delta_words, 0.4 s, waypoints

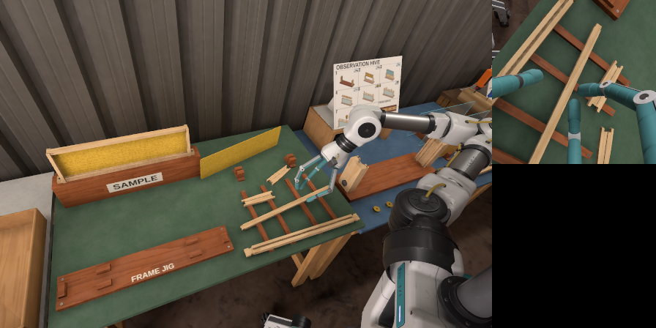R 258 715 577, -44 89 -13, -47 -11 88, 34, tips 0 -47 200, 10 6 199, -9 6 199. Base. Camera 901, 7 73 68, 100 -9 0

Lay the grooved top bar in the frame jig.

R right 53 down 55 near 60 tipnear 7 cw 7 tipleft 1t500500500i500500500m500500500 B500500500
